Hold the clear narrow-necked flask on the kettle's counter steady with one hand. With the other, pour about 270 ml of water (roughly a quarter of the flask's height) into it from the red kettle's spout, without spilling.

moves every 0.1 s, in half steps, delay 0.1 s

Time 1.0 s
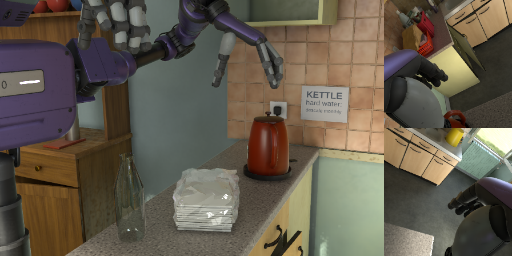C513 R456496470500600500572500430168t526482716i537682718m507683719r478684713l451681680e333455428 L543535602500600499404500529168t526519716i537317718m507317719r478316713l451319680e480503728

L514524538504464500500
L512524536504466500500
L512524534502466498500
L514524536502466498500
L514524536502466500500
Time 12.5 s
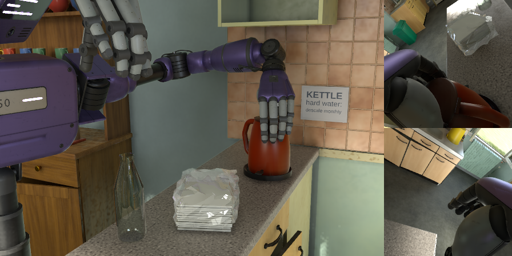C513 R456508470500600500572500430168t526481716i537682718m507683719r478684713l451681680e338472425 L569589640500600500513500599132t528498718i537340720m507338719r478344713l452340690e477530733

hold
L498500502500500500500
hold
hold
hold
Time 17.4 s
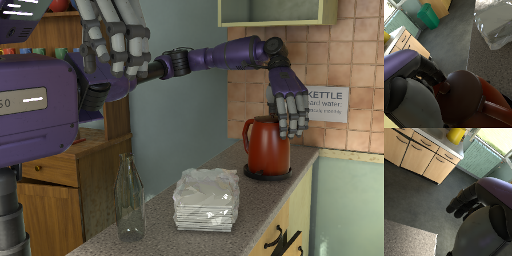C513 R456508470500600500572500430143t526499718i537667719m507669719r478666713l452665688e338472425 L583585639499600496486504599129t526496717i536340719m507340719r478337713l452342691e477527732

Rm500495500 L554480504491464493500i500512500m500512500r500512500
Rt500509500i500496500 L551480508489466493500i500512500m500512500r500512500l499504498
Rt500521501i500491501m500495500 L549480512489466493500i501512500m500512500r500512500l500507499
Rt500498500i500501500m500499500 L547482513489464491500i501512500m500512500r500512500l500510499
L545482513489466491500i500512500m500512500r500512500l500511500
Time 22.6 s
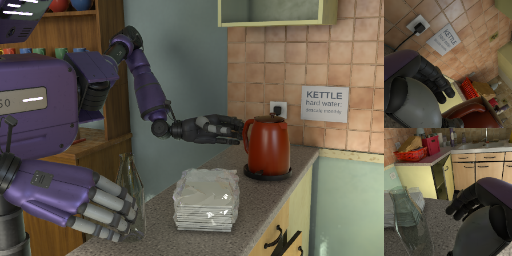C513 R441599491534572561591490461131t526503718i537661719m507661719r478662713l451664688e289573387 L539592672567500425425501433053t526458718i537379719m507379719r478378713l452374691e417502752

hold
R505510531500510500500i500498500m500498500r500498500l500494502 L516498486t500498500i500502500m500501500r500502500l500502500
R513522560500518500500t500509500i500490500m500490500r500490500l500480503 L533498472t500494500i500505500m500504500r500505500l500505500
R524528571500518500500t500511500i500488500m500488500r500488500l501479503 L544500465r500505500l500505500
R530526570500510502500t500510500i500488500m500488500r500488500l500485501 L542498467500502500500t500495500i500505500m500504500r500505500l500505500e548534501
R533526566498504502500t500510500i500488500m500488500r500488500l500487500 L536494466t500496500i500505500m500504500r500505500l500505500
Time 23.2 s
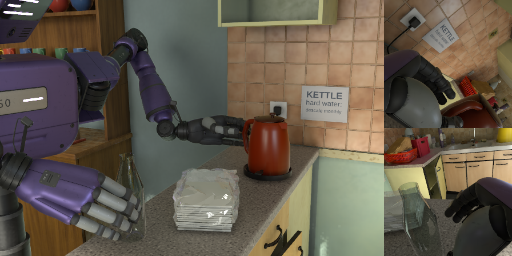C513 R445604502541572557586490450112t527512718i537650719m507650719r478651713l452644691e301582391 L547592665566500425425501434043t526452718i537383719m507382719r478383713l452379691e423505752

R534524558498502500500t500509500i500488500m500488500r500488500l500488500 L536496468t500496500i500505500m500504500r500505500l500505500
R529522546t500509500i500488500m500488500r500488500l500488500 L531498475500500500500t500496500i500505500m500504500r500505500l500505500
R518516532t500510500i500488500m500488500r500488500l500495500 L520498482t500496500i500505500m500504500r500505500l500505500
R508504517t500510500i500488500m500488500r500488500l500496500 L507496491t500496500i500505500m500504500r500505500l500505500
Rt500511500i500489500m500501500r500489500 Lt500495500i500505500m500504500r500505500l500505500
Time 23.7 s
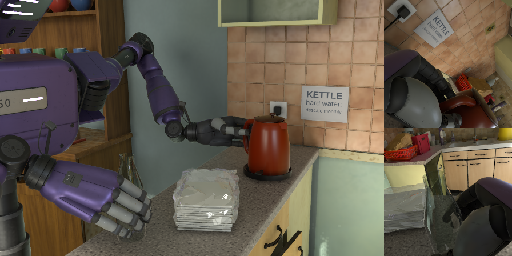C513 R453609514541572555585491449078t527527718i537631719m507631719r478632713l452628691e319591400 L555591658565499424424501435030t527446718i537391719m507389719r478391713l452387691e430510752

R498498502t500500499i500499500m500499500r500494500l501500500 Lt500495500i500505500m500504500r500505500l500505500
Rt500505499i500499499m500498499l500501500 Lt500495500i500505500m500504500r500505500l500505500
Rt501510498i500495498m500495499 Lt500495500i500505500m500504500r500505500l500505500
Rt501514499i500493499m500496499 Lt499495500i500506500m500504500r500505500l500505500
Lt499495500i500506500m500504500r500505500l500506500
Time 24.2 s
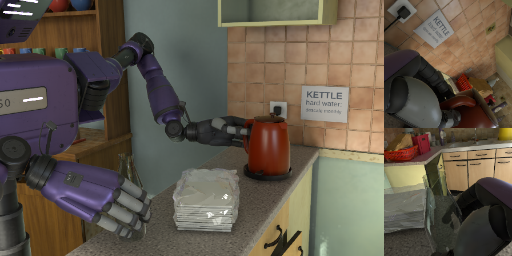C513 R453609514541572555585490449073t526529717i537628719m507629719r478624713l452627691e319591400 L555591658565500424424501435015t527439718i537399720m507395719r478399713l451395691e430510752

Rt501514499i500492499m500494499r500498500l500498500 Lt500495500i500506500m500505500r500506500l500506500
Ri500491499 Lt500500499i500506500r500506500l501506500
Lt500501499m500505500
Lm500505500l500501500
Lm500505500
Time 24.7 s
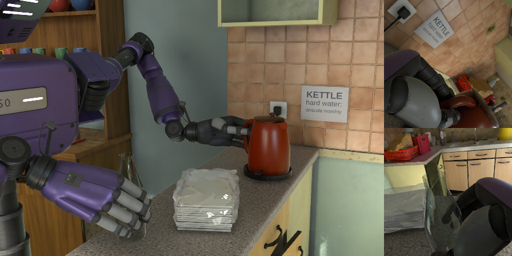C513 R453609514542572555585490449072t526530718i537627720m507629719r478622713l452625691e319591400 L555591658566500425425501434007t526438717i537408720m507401719r478407713l452403691e430510752

Lm500505500
Lt500499500m500505500
Lt500498500i500501500m499500500r500502500l500501500
Lt501493498i500504498m500500499r500504500
Lt501486496i499507497m500501498
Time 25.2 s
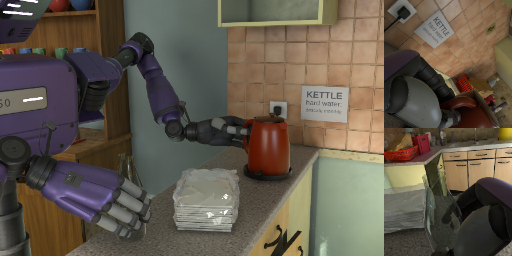C513 R453609514542572555585490449072t526530718i537627720m507629719r478622713l452625691e319591400 L555591658566500425425501434005t526438718i537409720m507406719r478408713l451403691e430510752

L498494502498496496500t502477493i499511496m500505498l501502499
L496488504499492492500t503468488i498516494m500507497l501503499
L496480502497486488500t504470489
L496468498498484486500i498520492m501504498r500501500
L501450490497492490500i499522491
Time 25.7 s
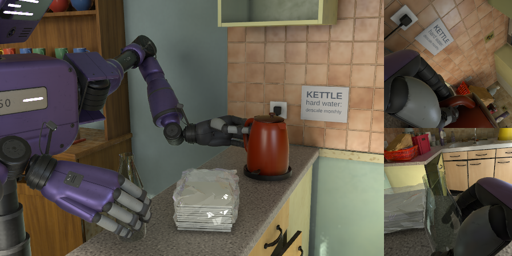C513 R453609514541572555585490449072t526530718i537627720m507629719r478622713l452625691e319591400 L555589658572497430431506428000t525430715i536408720m507412715r479413712l451404691e433513752

L508438487i499524490r499498501l502503499
L507450493495502493500t504472490i499521492m500501500l501502499
L500474502
L498490504
hold
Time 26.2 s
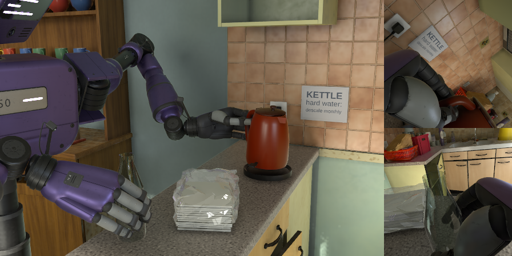C513 R453609514541572556585490449072t526530718i537627720m507629719r478622713l452625691e319591400 L557581656573497432432508427000t526429715i536407721m508412716r478415711l451404691e430511752

hold
hold
L503476490496504496500
L509456473498510496500e512510499
L514436451502516500500e502496496
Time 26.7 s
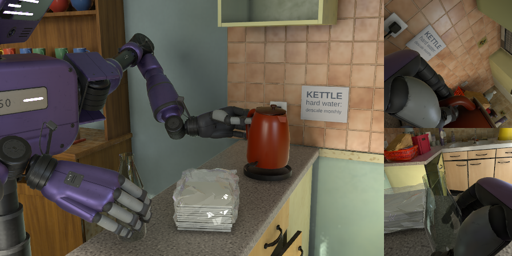C513 R453609514541572555585490449072t526530718i537627720m507629719r478622713l452625691e319591400 L558578654571497430430509429000t525429715i536407721m508412716r478414711l451404691e430511752

L515428437506522503500
L514426429510526503500
L510428427510528503500
L504430426510528501500
L499432423508528499500
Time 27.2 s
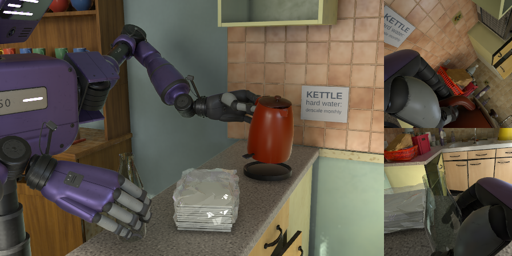C513 R453609514541572555585490449072t526530718i537627720m507629719r478622713l452625691e319591400 L562563634551510415414511450000t525429715i536407721m508412716r478414711l451404691e422501751

L493434423508528499500e535502492
Rt502514498i499491498 L489438422508528499500e541510495
L481440423508530497500
L473442422508530497500
L464444423507528495500
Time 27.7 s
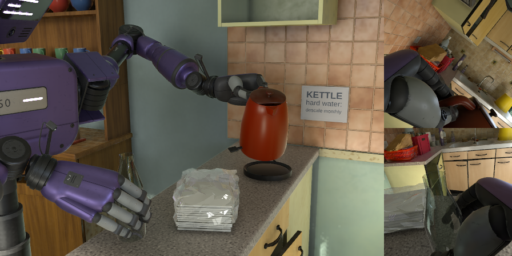C513 R453609514542572555585490449072t527530718i537627719m507629719r478622713l452625691e319591400 L557550610522525406403513481000t525429716i536407721m508412716r478414711l451403691e421500751

L460448427507528495500
L454454430505530494500
L449460436505528494500e574580502
L439462433505530494500e581566493
L431464430505530493500
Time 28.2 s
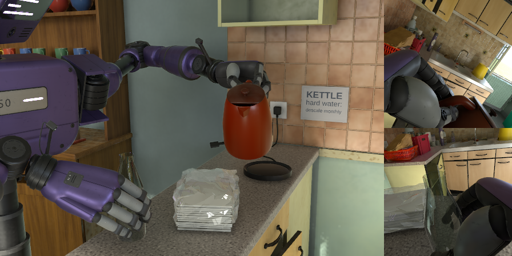C513 R453609514542572555585490449072t527530718i537627719m507629719r478622713l452625691e319591400 L544541590496538407402516511000t525429716i536407721m508412716r478414711l451403691e429518754

L427470435507530493500
L424474441507530495500
L420478443505528494500
L416480440505528493500
R496498502 L416480440507528493500
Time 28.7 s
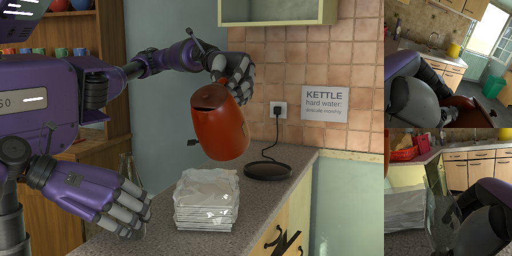C513 R453609514542572555585490449072t527530718i537627719m507629719r478622713l452625691e319591400 L522537572474550417410518540000t525429716i536407721m508412716r478414711l451403691e443527751

L418482440507526493500
L420484439507526491500
L421482435509526489500
L431482436510524487500r500500501l501502500
L443484439508522487500
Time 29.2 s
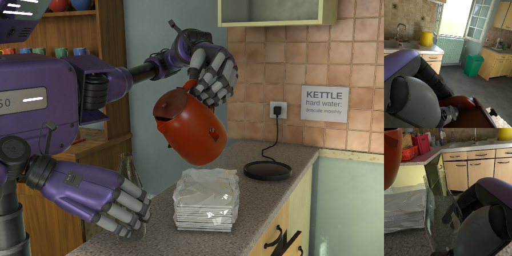C513 R453609514542572555585490449072t527530718i537627719m507629719r478622713l452625691e319591400 L500535555461564433425520563000t525429716i536407721m508412716r478413712l451403691e463529742

L450486442505520489500
L456484443505518489500
L464484446505514489500
L475484457501512490500
L481486472499510492500
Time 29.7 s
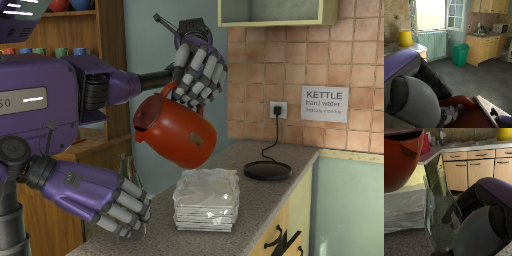C513 R453609514542572555585490448072t527530718i537627719m507629719r478622713l452625691e319591400 L489535541460574446437521575000t525429716i536407721m508412716r478413713l451403692e491538720

L489488491
L496490502t504474489r500499500l501504499
L499492506
hold
L498492504500500500500
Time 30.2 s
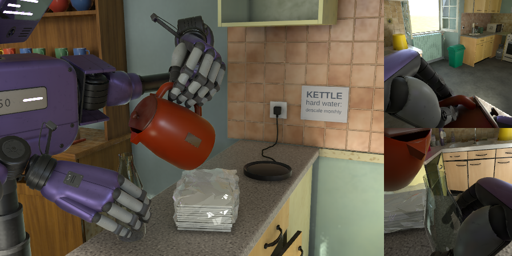C513 R453609514542572555585490449072t527530718i537627719m507629719r478622713l452625691e319591400 L486534536461575447441523577000t526429715i536407720m508413716r478412713l451404692e497541714

L494488501502500496500
L490482499505500493500
L483478494510500487500
L475474489512500481500
L470470484515502478500
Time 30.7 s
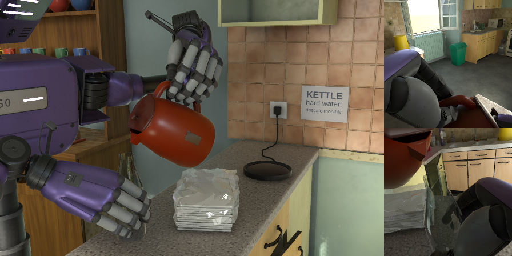C513 R453609514542572555585490449072t527530718i537627719m507629719r478622713l452625691e319591400 L484532535466580451442523578000t526429715i536407720m508413716r478412713l451404692e502542708

L466468482515502476500
L464470480517502476500
L462472480517502476500
L464474480515502476500i499521492r501505498l502503499
Rt500514499 L468476484512502479500
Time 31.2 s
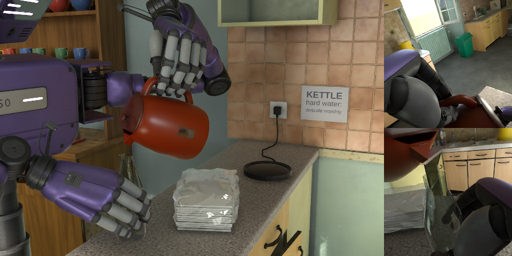C513 R453609514542572555585490449072t527530718i537627719m507629719r478622713l452625691e319591400 L477528530485591462447525581000t526429715i536407720m508413716r478411713l451405691e517538679

L475482491510504485500
L484486496507504489500
L492490499505502494500
hold
L496490504
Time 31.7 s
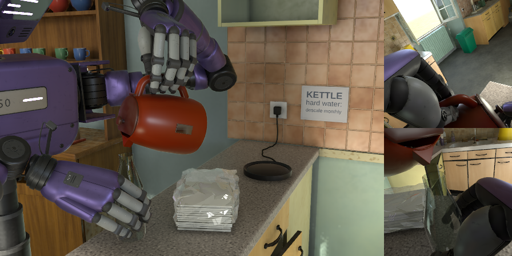C513 R453609514541572555585490449072t527530718i537627719m507629719r478622713l452625691e319591400 L473527528493595468450524583000t527429715i536408720m508413716r478412713l452407691e521531664

Lt502473490i499520492l499500500
hold
hold
hold
L495488506l501501500
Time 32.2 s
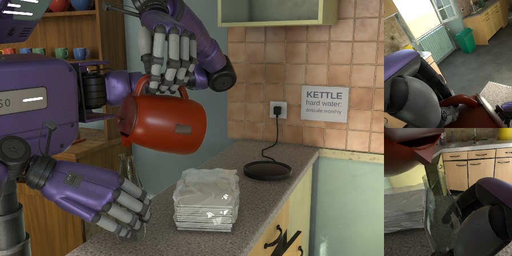C513 R453609514541572555585490449072t527530718i537627719m507629719r478622713l452625691e319591400 L473527528493594468450524583000t526430716i537409720m508413716r478412713l451406691e521531664

hold
L496490504502500496500
hold
hold
L498488504
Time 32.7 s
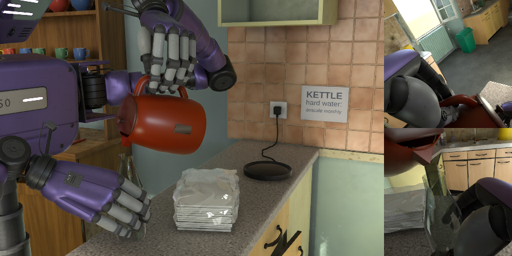C513 R453609514541572555585490449072t527530718i537627719m507629719r478622713l452625691e319591400 L473527528493595468450524583000t526430716i537409720m508413716r478412713l452406691e521531663

hold
hold
hold
hold
hold
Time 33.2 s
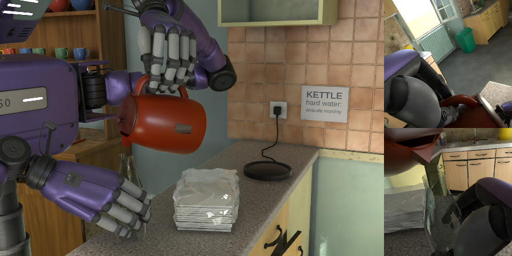C513 R453609514541572555585490449072t527530718i537627719m507629719r478622713l452625691e319591400 L473526528493595468450524583000t526430716i537409720m508413716r478412713l452406691e521531663

hold
hold
hold
hold
hold
